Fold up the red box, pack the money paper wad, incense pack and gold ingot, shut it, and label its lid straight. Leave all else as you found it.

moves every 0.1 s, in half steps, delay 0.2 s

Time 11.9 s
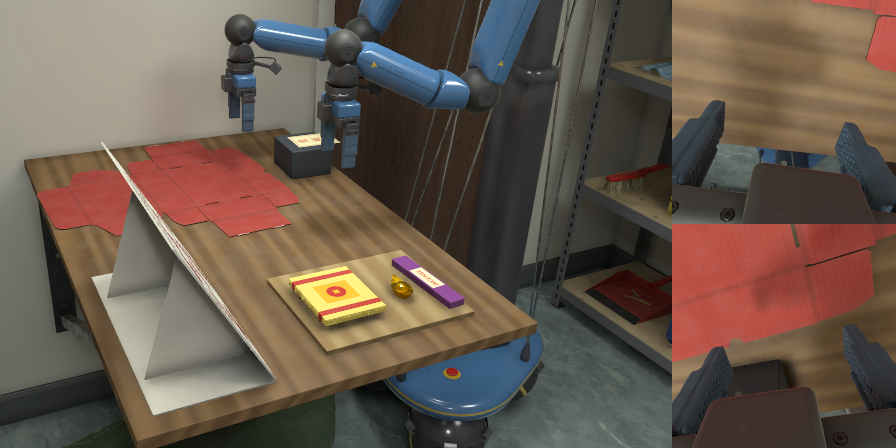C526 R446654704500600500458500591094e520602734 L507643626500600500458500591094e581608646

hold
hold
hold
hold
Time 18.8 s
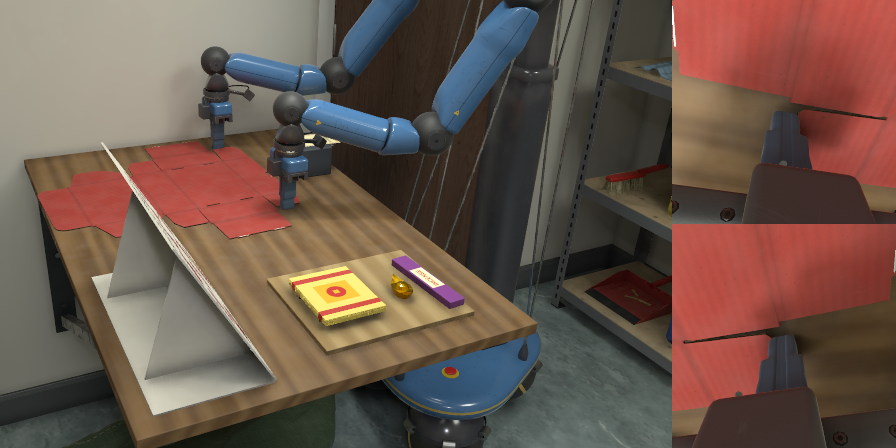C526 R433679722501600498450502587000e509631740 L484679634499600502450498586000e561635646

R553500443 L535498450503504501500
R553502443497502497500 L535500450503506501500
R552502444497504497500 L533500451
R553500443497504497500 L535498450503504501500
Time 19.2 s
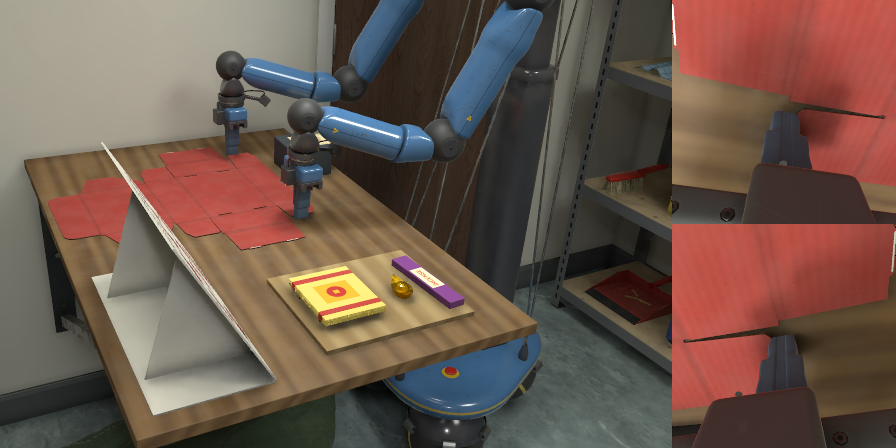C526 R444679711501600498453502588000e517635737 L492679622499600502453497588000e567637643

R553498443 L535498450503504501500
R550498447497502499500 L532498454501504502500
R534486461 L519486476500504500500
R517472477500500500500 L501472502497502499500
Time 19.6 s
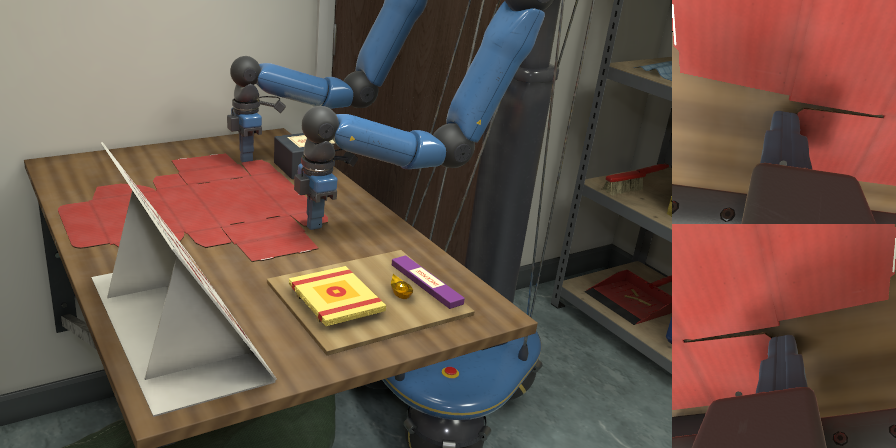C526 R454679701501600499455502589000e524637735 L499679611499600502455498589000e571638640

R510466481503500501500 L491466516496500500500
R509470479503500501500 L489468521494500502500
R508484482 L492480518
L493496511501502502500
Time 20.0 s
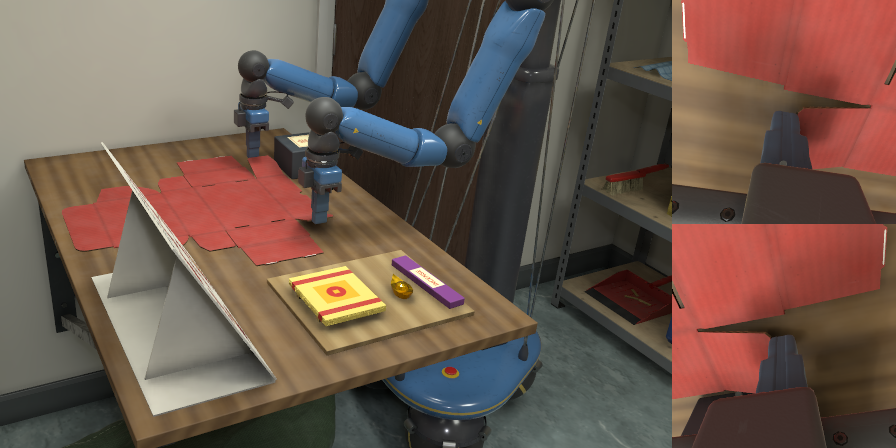C526 R455672699499600502456498590000e524637733 L499672612500600497454502589000e570638640

R503504492
hold
R500506496 L497508503505502502500
R493518509492498495500 L502518489511502502500
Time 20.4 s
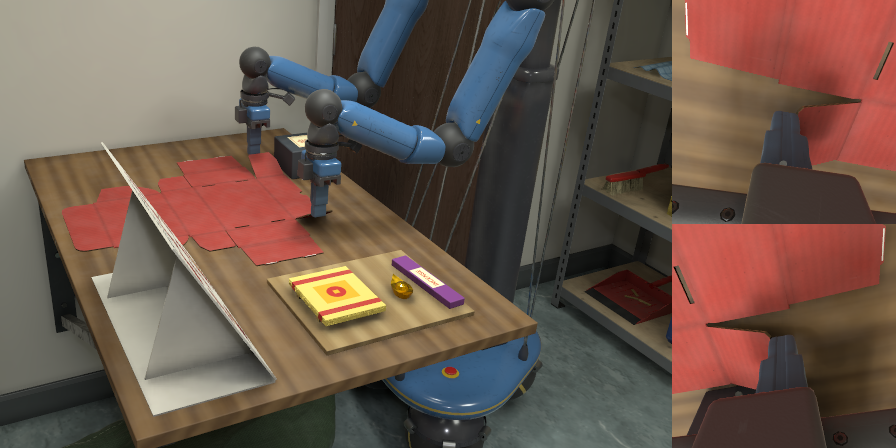C526 R455671698499600502456498590000e523637732 L498671612499600496455503589000e570638640

R484530521486500492500 L506530472516502503500
R486540518 L505540474
R495542508498500501500 L505542490
R503528497 L500530506498500501500
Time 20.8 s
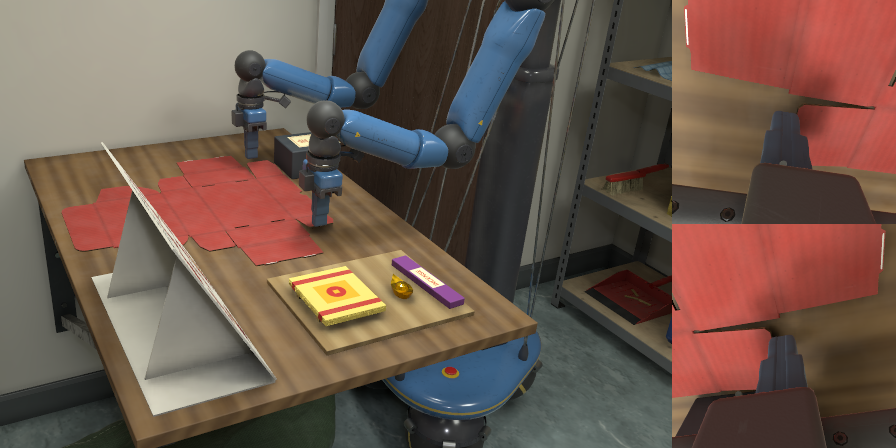C526 R453678701502600496456504589000e523637735 L499678608498600504456496590000e571638638

R507510489498500501500 L496512512501500502500
R508498486486500492500 L494498513514500508500
R506492487473500487500 L494492513527500513500
R505482485466500483500 L490482514534500515500
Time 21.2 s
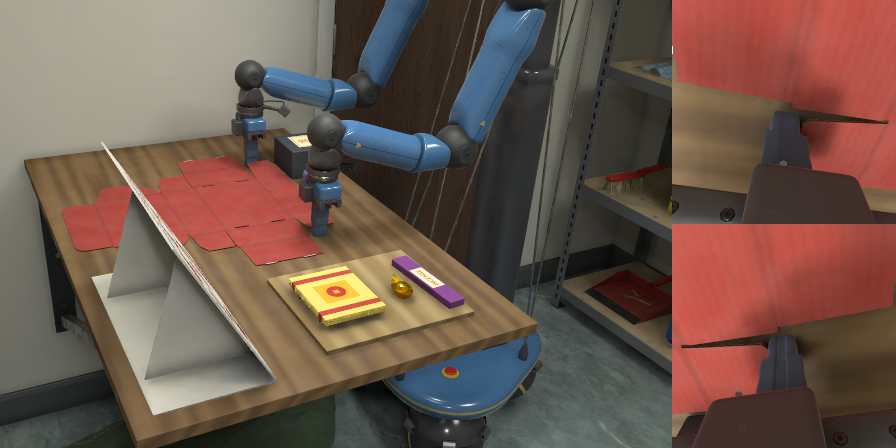C526 R454680700505599490456512589000e524637736 L499680610495599511456488589000e572638638

R508472482466500483500 L490474519534500517500
R513468473471500485500 L487468527529500515500
R517468466476498488500 L483466534524500512500
R521476460486498492500 L480474542514500508500
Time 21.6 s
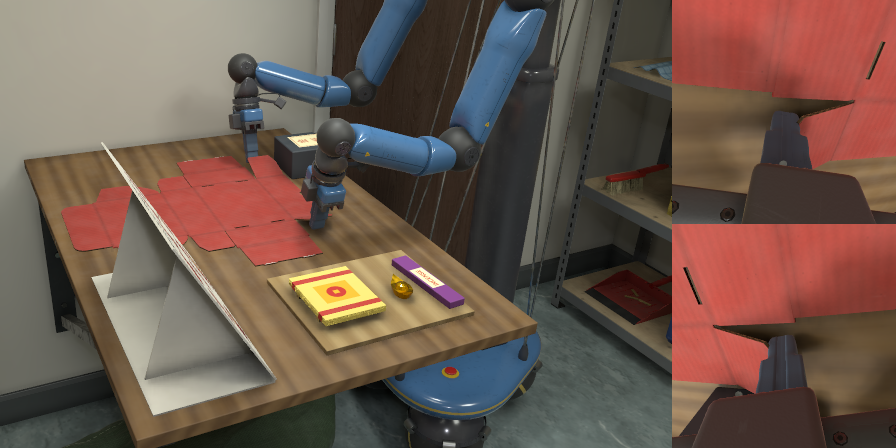C526 R456674696516593467459537583000e521637738 L497674614484593533459463583000e573638635

R520482458497500499500 L480482542503500501500
R525486452508500505500 L477488547492500495500
R527492447519500510500 L475492552481500490500
R527502447524500512500 L474502555477500490500
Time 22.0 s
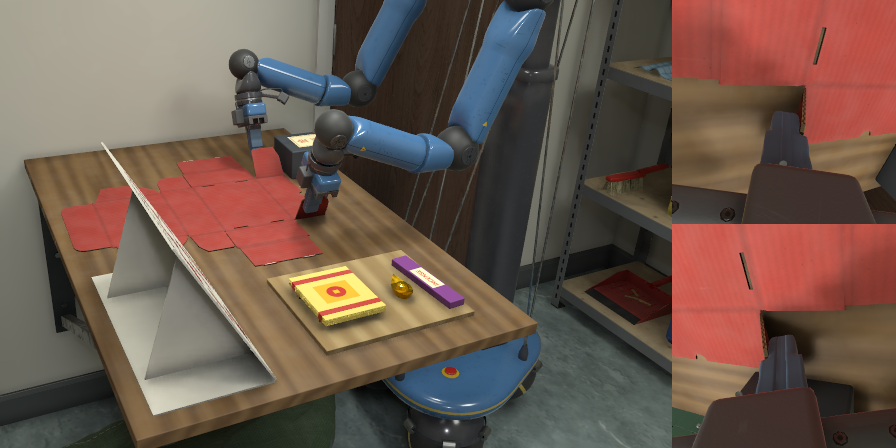C526 R460670687516593467458537583000e522637736 L492670622484593533459463583000e571638637

R525514448524500512500 L472516556476500488500
R523524453523500510500 L475526548476500488500
R519534461523500510500 L480532538477500490500
R513536473519500510500 L487536527482500492500
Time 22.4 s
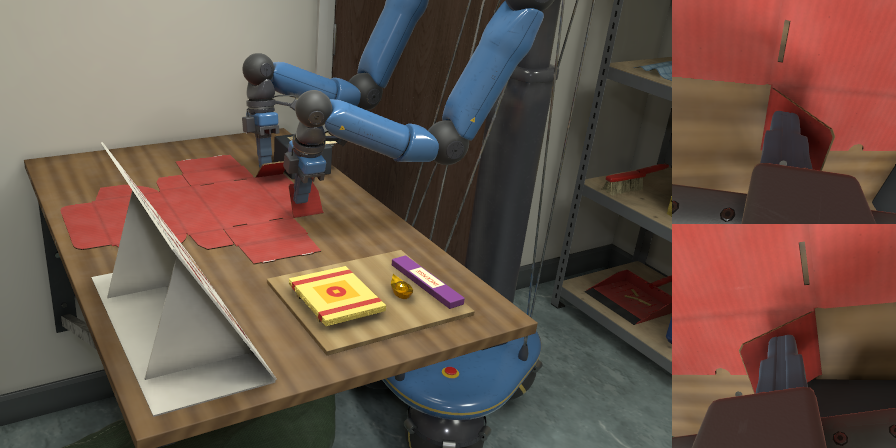C526 R466674675507599487456515589000e525636728 L486674635494599513456486589000e566637643

R507532485511500507500 L493534515487500494500
R504520494506500504500 L498520505
hold
hold
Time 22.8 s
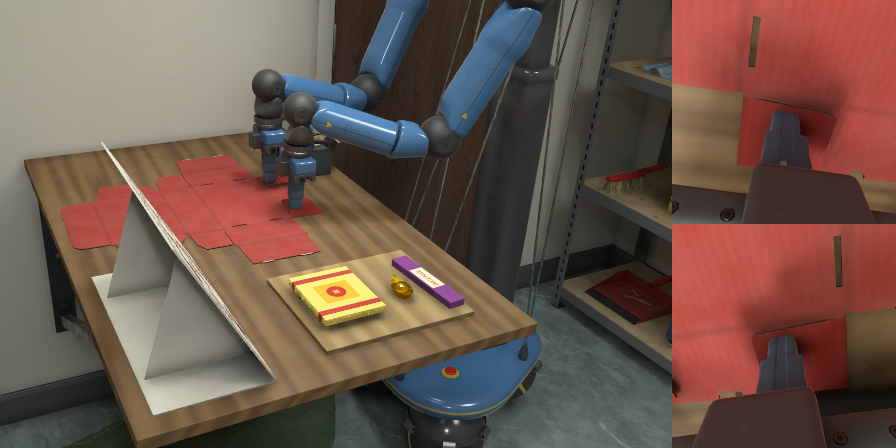C526 R468678672501600495456505589000e526636725 L485679638497600504456495589000e564636646

R494488513 L497484499
R483462530499500498500 L499458492
R473446547498502505500 L511444468497500503500
R467448560497500510500 L526448445493500505500
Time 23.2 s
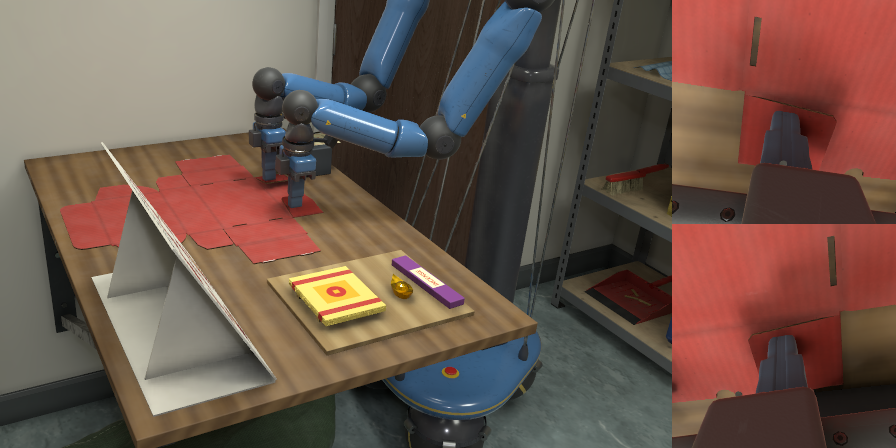C526 R465673676501600495456505589000e526636726 L485673636497600505456495590000e563636646

R454468565499500509500 L525468424494500507500
R437486560 L509486411
R420500537505500496500 L480500413500500496500
R407508514507500491500 L452508420502500489500
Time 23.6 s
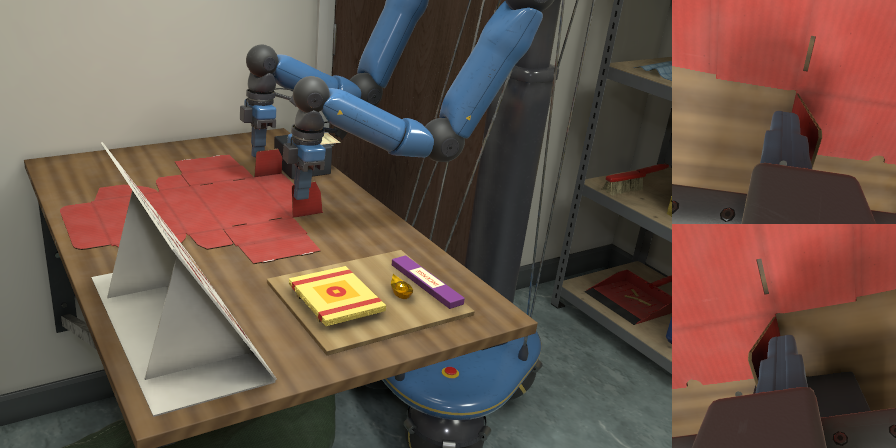C526 R453667690497600494456503590000e522636730 L488667619494600501456496590000e565636641

R402512495506500493500 L436512426501500491500
R404512485 L432512434499500496500
R409510481503500501500 L432510438497500499500
R412508482 L432508440
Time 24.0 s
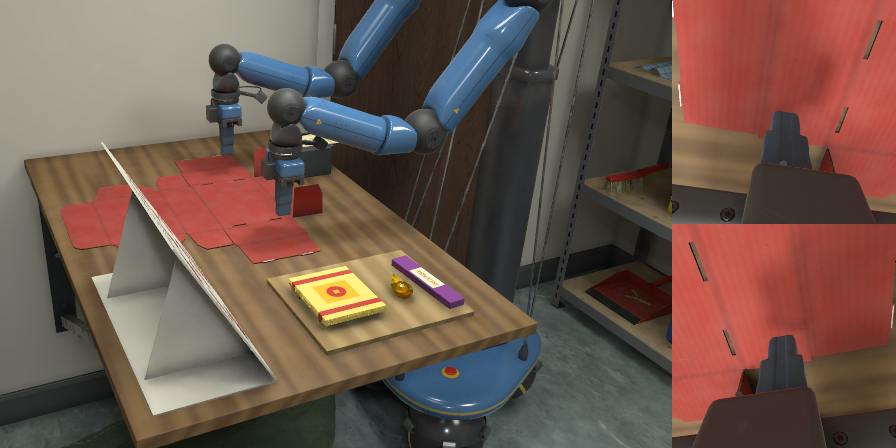C526 R434670688501600498456502590000e505624725 L476670605500600502456498590000e550625632

R423508484500500504500 L440508448
R432508485 L447510456496500501500
R439512485498500507500 L451510461
R435522482491500523500 L446522460489500517500
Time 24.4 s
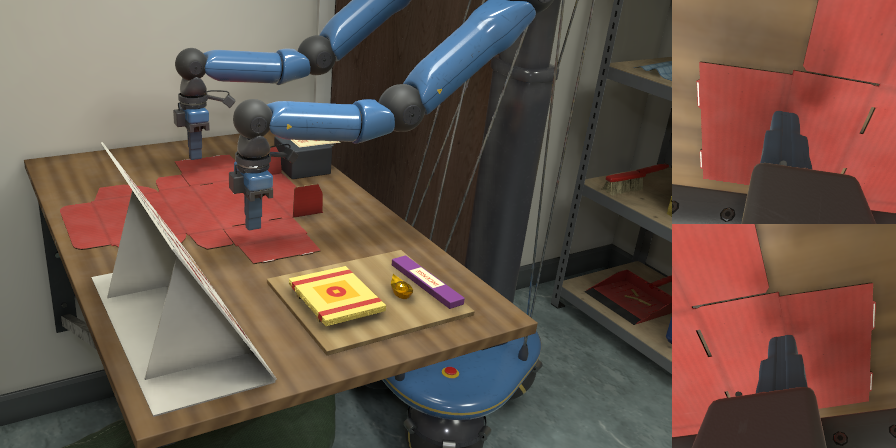C526 R415672685500600499456501590000e490607719 L462672592500600501456499590000e536609624

R435536480484500538500 L445534461482500532500
R459534483486500531500 L464534477485500529500
R488524490492500514500 L484524497491500516500
R503516490496500506500 L493518509
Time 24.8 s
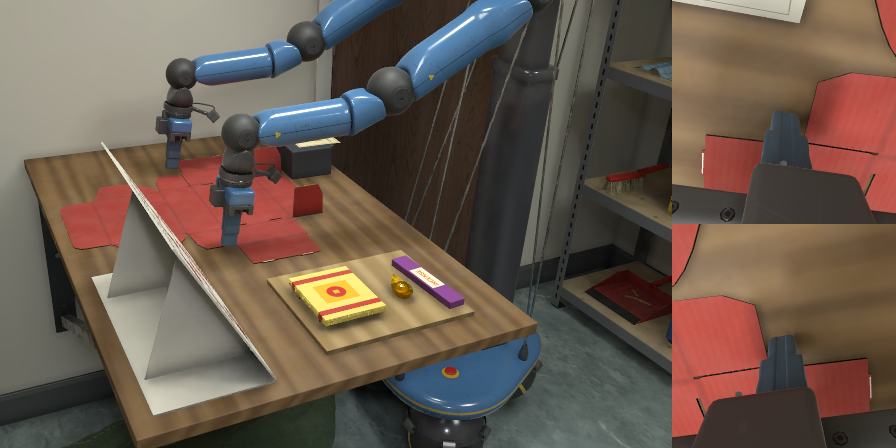C526 R405678682482598491455500590000e487604719 L453678585485599493456500590000e533605621

R506512487498500505500 L492512512499500503500
R507506485 L492506514
R508504482 L492504518
R506498487496500495500 L492498514504500500500
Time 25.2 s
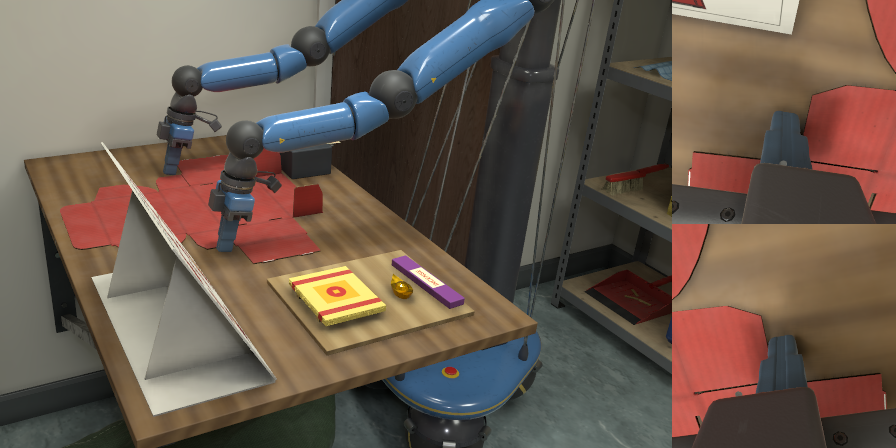C526 R406680680478597490456500590000e489606718 L451680587482598491456500590000e534606623

R503488490495500491500 L495488508509500501500
R505476490499500492500 L495474510508500499500
R508468486504500494500 L494466513504500494500
R512464481507500495500 L492466518499500492500
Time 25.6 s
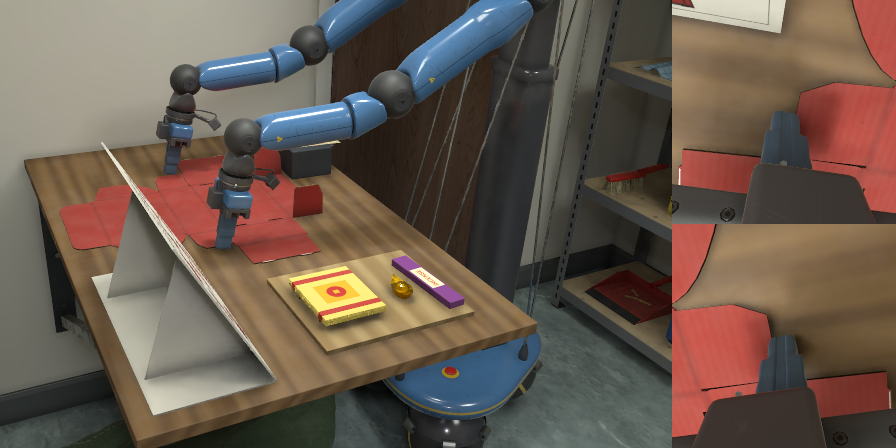C526 R406677678482598490456501590000e488604718 L450677588483598493456499590000e533606623

R513466478507500495500 L491468523499500492500
R510482481 L493480520
R507498489
L497504508502500499500
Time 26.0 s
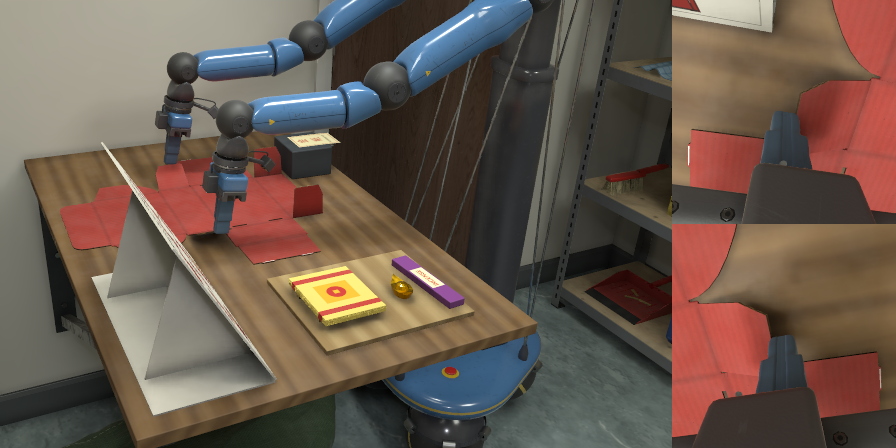C526 R407670676483598495456498590000e487602715 L449670590488599491456502590000e530602624

R504504494499500498500 L498506507
hold
hold
R498510501495500498500 L500510500505500502500
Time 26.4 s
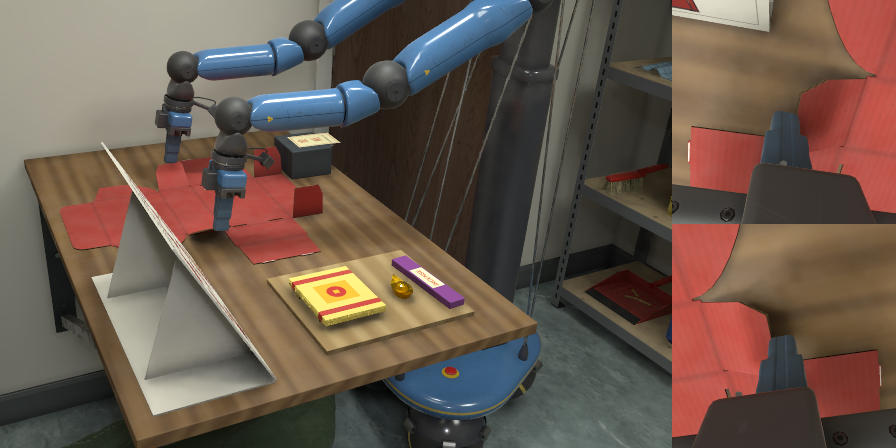C526 R407670676483598495456497590000e487602715 L449670590488599491456503590000e530601624

R493516509490500497500 L503516492508500505500
R489518515487500499500 L505518485509500507500
R488516519487500501500 L506518483507500508500
R493526515493500505500 L507526485501500508500
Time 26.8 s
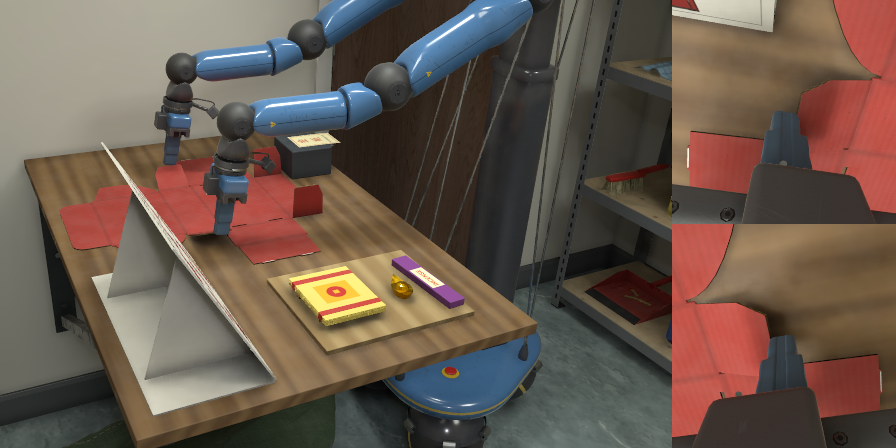C526 R405674679484598488456504590000e486602717 L450674588484599496456497590000e532603622

R498536507497500510500 L504536494495500508500
R503530497 L500530504
R506516487499500503500 L494514513500500504500
R505500485488500496500 L492500514512500508500
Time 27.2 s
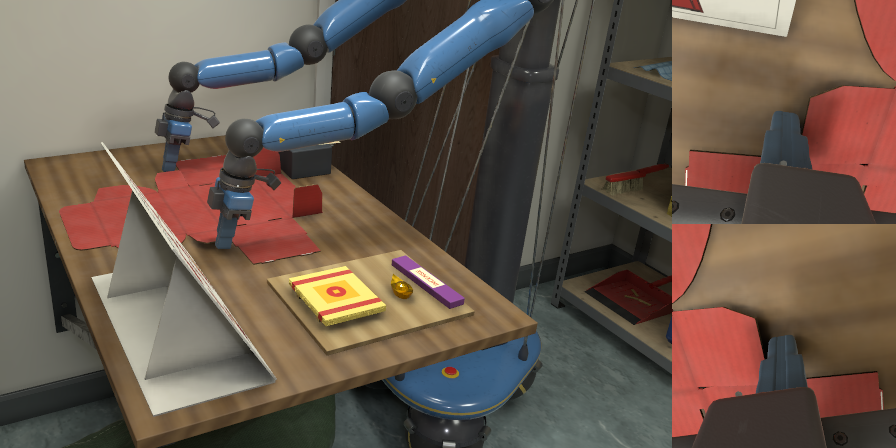C526 R405680679480597486455504589000e488605720 L450680587480598494456496590000e534606622

R507494489476500488500 L495494510526500512500
R506484487470502483500 L494484513535500513500
R508472482468502484500 L491474516535500513500
R513466473471500485500 L488468526532502511500
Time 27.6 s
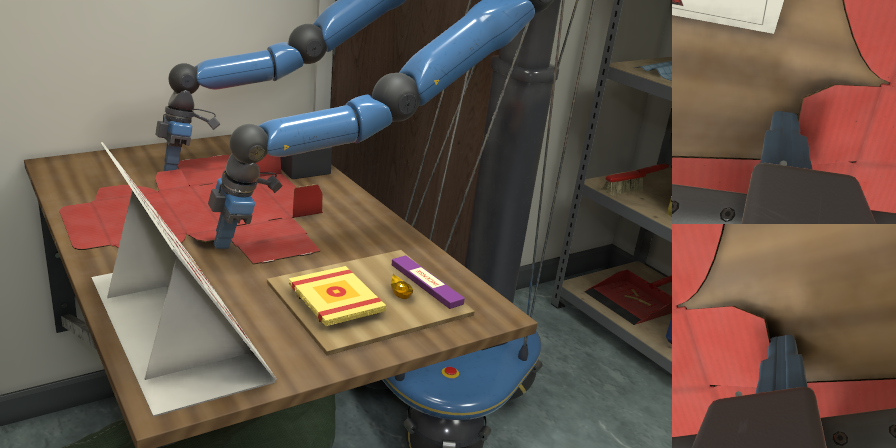C526 R406677677488594469458523588000e486605722 L449677589471595513457475587000e536606619

R518466468475498486500 L485466534527502509500
R521476460487498488500 L483476541517502504500
R520486458499498492500 L480484542506502498500
R522488451510496498500 L477490547493502492500
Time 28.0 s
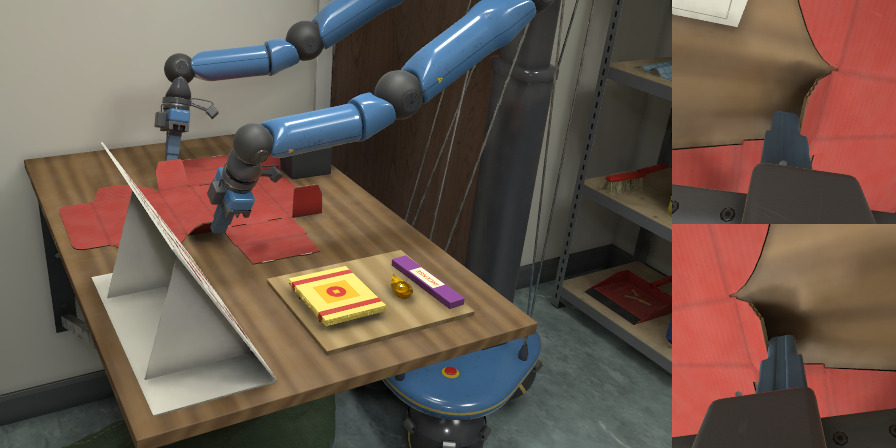C526 R409671671497590457460538583000e485604724 L447671595466590528459460582000e535604616

R527490447518496502500 L475492552481502490500
R530502444522498507500 L474500555477500490500
R528516444522500513500 L471514558474498493500
R522524451522502517500 L474524549473498495500
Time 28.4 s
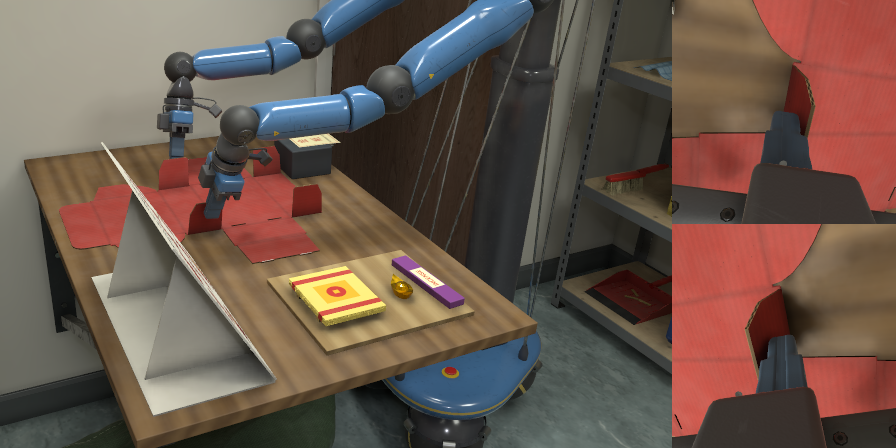C526 R415670660496594467457528586000e487601715 L441670606473595518458472586000e531602624

R519532459519502521500 L479532540472498500500
R515534473513502518500 L487534528476498505500
R511532485505500513500 L494532517481500505500
R505520492501500508500 L498520507489500504500
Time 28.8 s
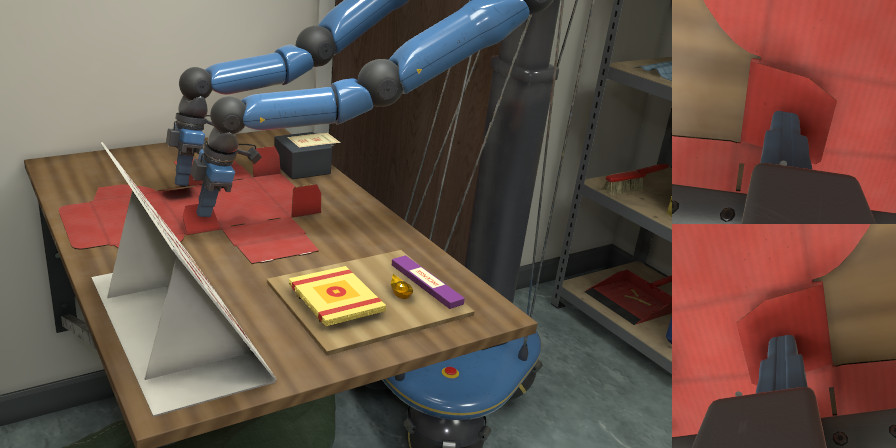C526 R419676651483597481456510589000e494604707 L437676615474596498456490589000e528604635

hold
L499512503
hold
hold
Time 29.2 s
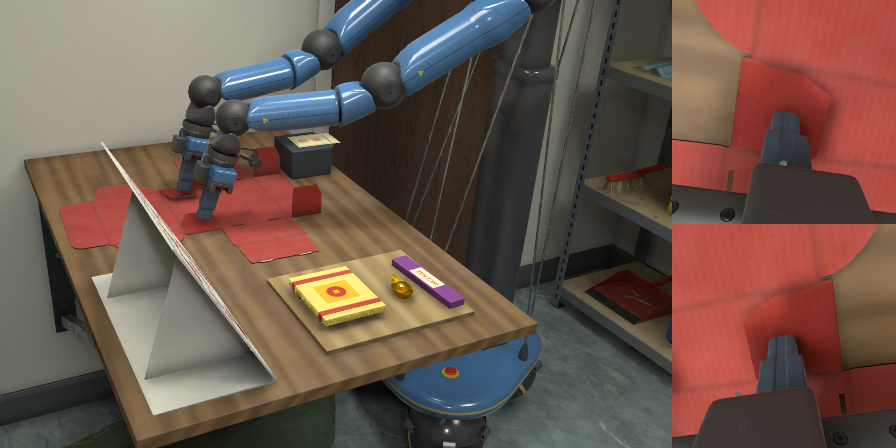C526 R419677650478596482456507589000e495605706 L436677616472596493456494590000e529605636

R499500503500500496500 L501498497502500495500
R495486508504500494500 L502486493502500493500
R489474511504500494500 L499472487502500493500
R489466515504500494500 L503466486502500493500
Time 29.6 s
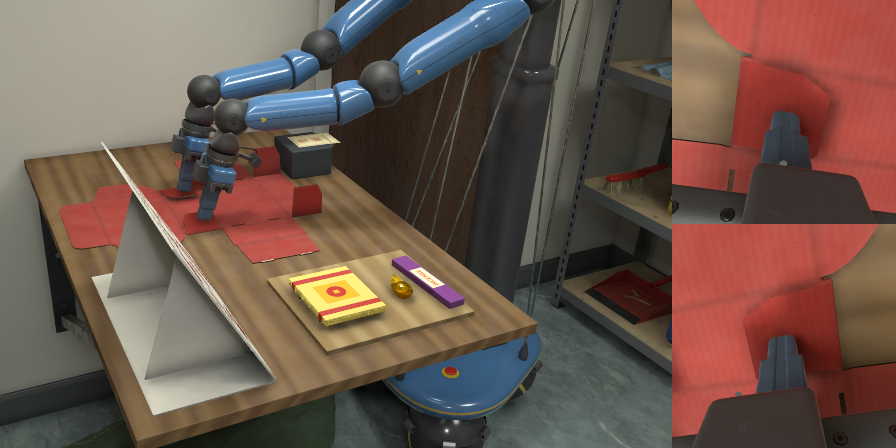C526 R419676651480597483456507589000e494604706 L436676615475596494456494590000e528604636

R484460536507500491500 L515460466505500490500
R476456556509500490500 L529456446506500487500
R474462566512500491500 L537462439503500484500
R483472568516496492500 L541470446497506482500
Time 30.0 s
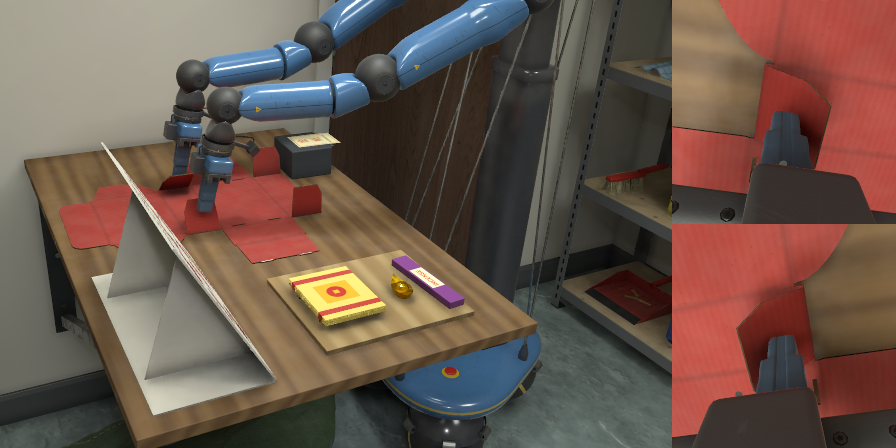C526 R414667661487599489456504590000e490599708 L441667606483599497456496590000e527600631

R515484561518474485500 L549468471499526479500
R544494549516452481500 L558462500502546476500
R560498529510448488500 L558470518501552485500
R568498510504450494540 L557480527498550494540
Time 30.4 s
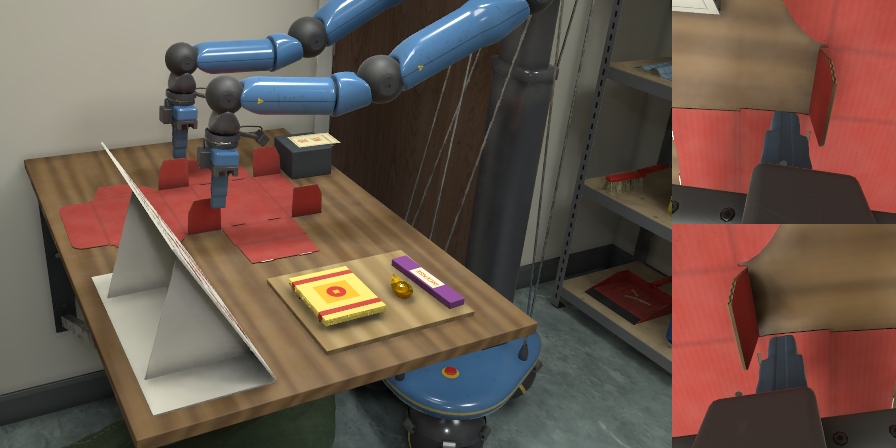C526 R417664672498600499440500580000e488601712 L450661601497600498473501596000e528601628

R572500492501448497540 L560488533496552500540
R573504479500444500540 L561492537496556501540
R568510466500442500540 L564496540496558501540
R561516453500442500540 L565496542494558502540
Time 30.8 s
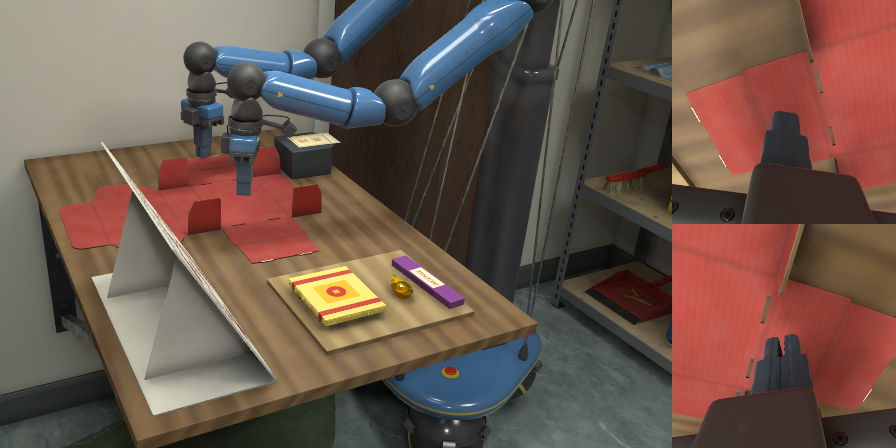C526 R432664671500600500413500550018e499615714 L463657608497600496513504599004e539617633

R551520442500442500540 L566498544492558507540
R542524437499442498540 L564500544490560512540
R536524437499444498531 L562500545488560513540
R535524435500444500500 L559504548489558511533
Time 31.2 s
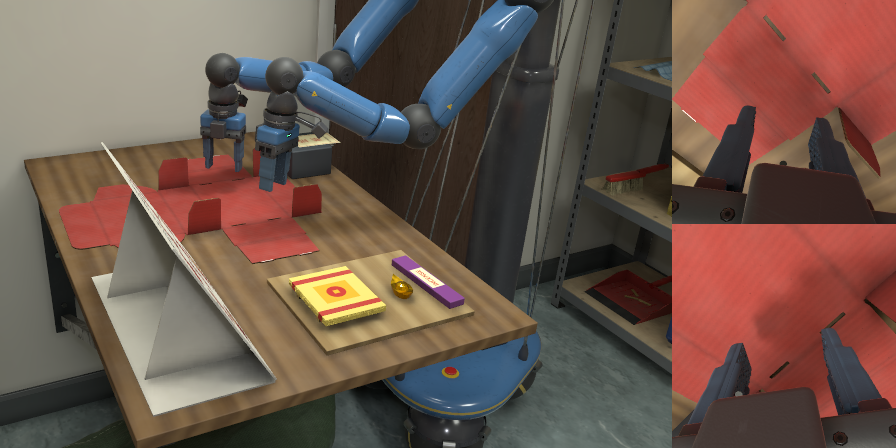C526 R444669657500600500400500501082e506617709 L479656618486599493559514580069e555630640

R535524435500442500500 L556508552489558506500
R535524435498442501500 L551512556490558502500
R525518452498458501500 L535512542494542500500
R511508479 L516506520
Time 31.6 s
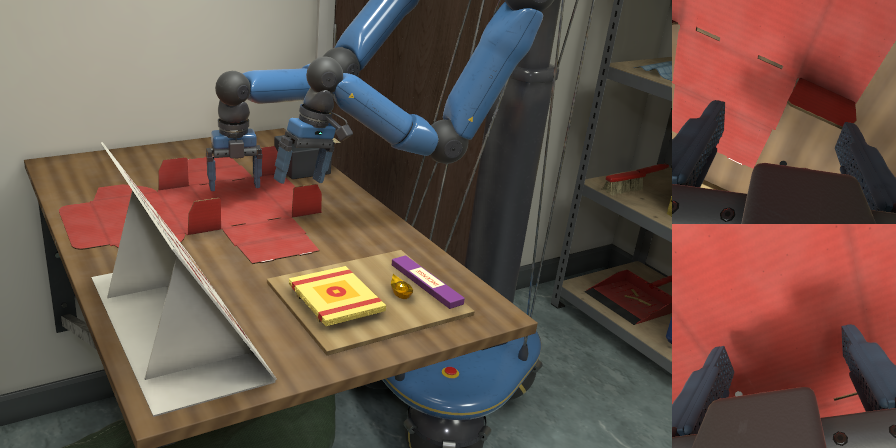C526 R452675643500600500409500459092e508613701 L491658629479597492586522546094e571639646

hold
R498500501500500500500
hold
R500498500
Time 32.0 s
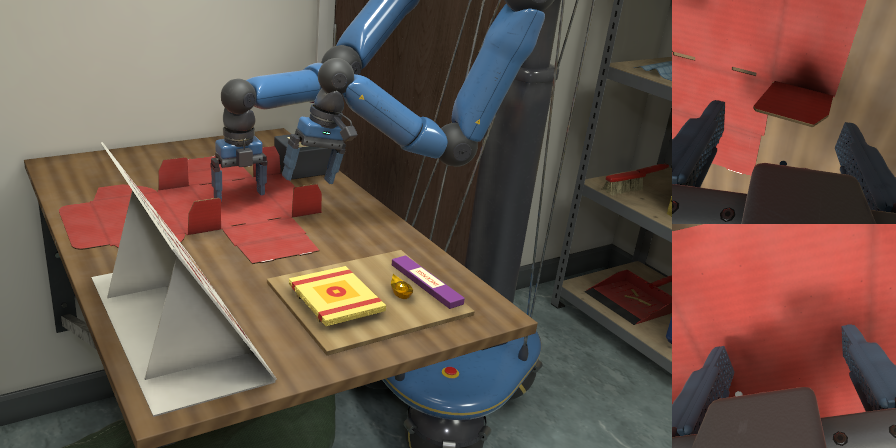C526 R453675642500600500410500456092e508612700 L492658631479597493587522543094e573640647

R504508500
R507522502
R505526502 L501518502501500491500
R503518501 L503546501505500479500
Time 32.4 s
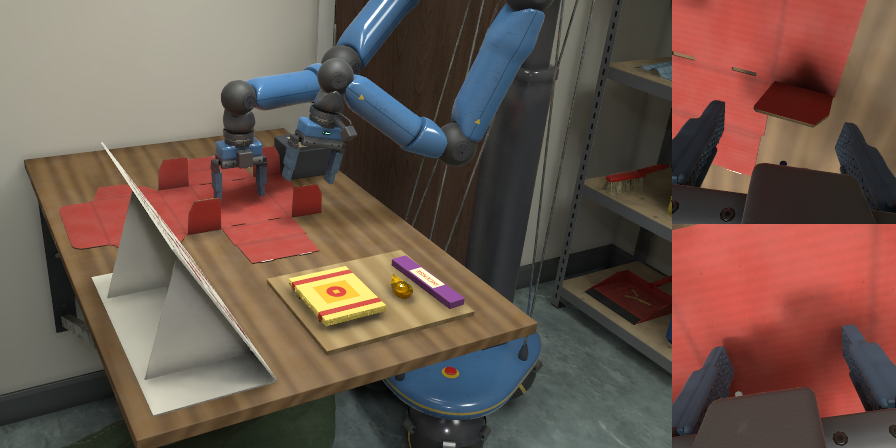C526 R453678642500600500410500456092e508613700 L492658631479597493587522544094e573640647

R501514502 L503562501505498479500
R503512501 L500562500
R503516501 L497546499
R503520503 L492524495
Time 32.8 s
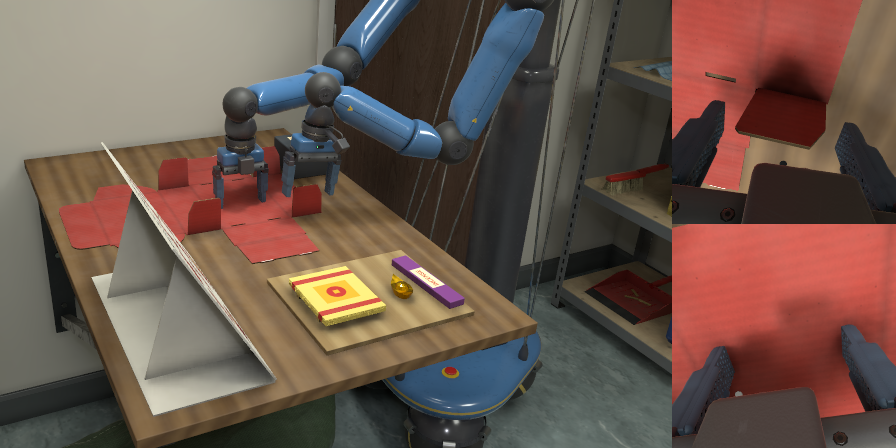C526 R454680642500600500410500456092e508613700 L492670631491599495589510545094e571639647

R505524502 L484500491
R505528502 L477482490
L475472490
L474466488
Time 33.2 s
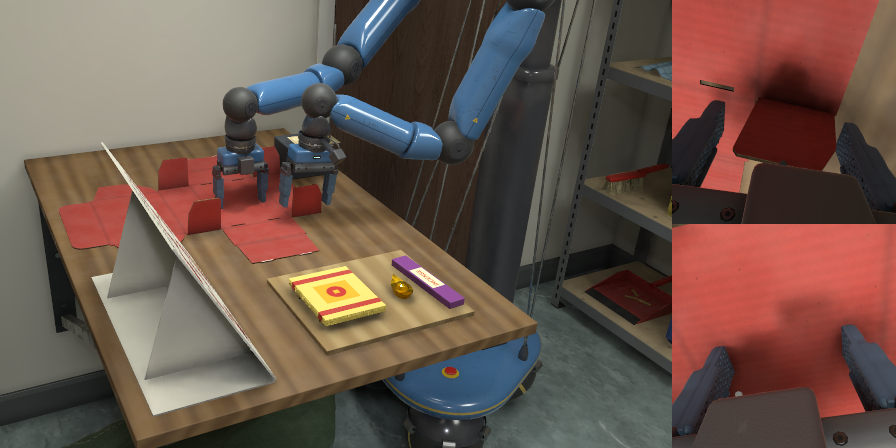C526 R454680642500600500410500456092e508612699 L490671630490599495589511545094e569638646

L468466484
L461468481
L453472477
L448478475
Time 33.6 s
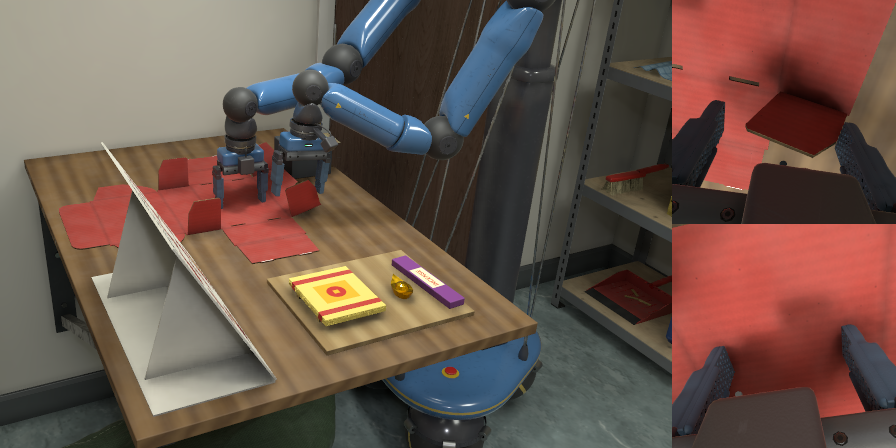C526 R454680642500600500410500456092e508612699 L484662627492600496589509545094e562635644

L445486474
L445496474
L448506475
L450514476
